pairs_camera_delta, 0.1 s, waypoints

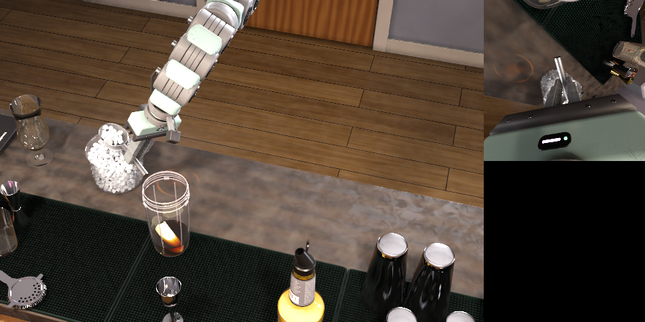R -248 -11 1756, -45 60 66, -73 18 -66, 14. Base. Camera 1361, -1 -72 -70

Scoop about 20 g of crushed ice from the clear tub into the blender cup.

position x=+0 y=+0 z=+0 rotation rx=+0.1 ry=+0.0 rz=+0.0 grip=-14 | base forward=-1 left=-1 turn_left=+0.0
